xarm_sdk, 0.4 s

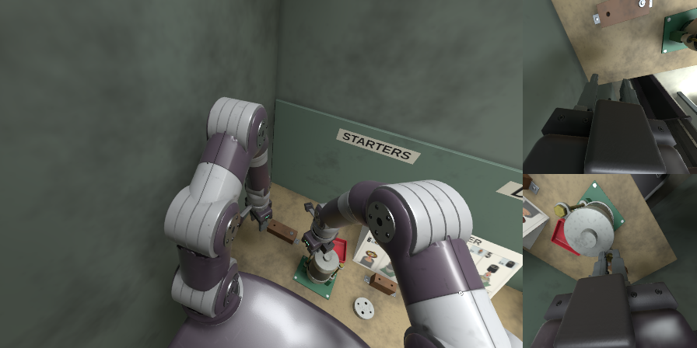R 337 19 226, 0 0 -100, -84 54 0, 12. L 337 231 222, -1 0 -100, -43 -90 0, 42. Base. Camera 11 39 927, 57 32 -75, 48 -88 0
right.set_servo_cartesian([337.3, 19.3, 226.3, -179.8, 0.2, -122.8])
right.set_gripper_position(109)
left.set_servo_cartesian([336.6, 230.8, 222.0, 179.8, 0.4, -25.5])
left.set_gripper_position(377)
base.move(0.0, 0.0, 0.0)

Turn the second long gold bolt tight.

right.set_servo_cartesian([336.7, 19.1, 226.6, -179.8, 0.2, -122.8])
right.set_gripper_position(199)
left.set_servo_cartesian([336.7, 230.9, 222.0, 179.8, 0.4, -25.5])
base.move(0.2, 0.0, 0.0)
